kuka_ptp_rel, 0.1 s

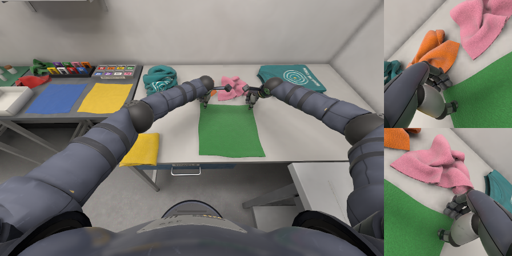R joints 68 44 -86 69 59 -46 38, 672 -321 847, -7 0 -100, 100 -4 -7, 31, tips 15 24 125, 21 70 125, 4 70 125, -12 71 122, -28 73 110. L joints 69 -8 -83 39 42 -58 56, 681 -75 848, -7 0 -100, -100 4 7, 31, tips 15 -24 124, 21 -70 125, 4 -70 125, -12 -71 122, -28 -73 109. Torso joints 728. Base. Head 0 56. Camera 121 0 1427, 56 0 -83, 0 -100 0

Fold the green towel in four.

R: PTP_REL {A1 -0.33, A2 0.23, A3 0.01, A4 0.41, A5 -0.80, A6 0.56, A7 0.70}
L: PTP_REL {A1 -0.16, A2 0.02, A3 -0.15, A4 0.08, A5 -0.36, A6 0.24, A7 0.33}
L: GRIP(31.6)
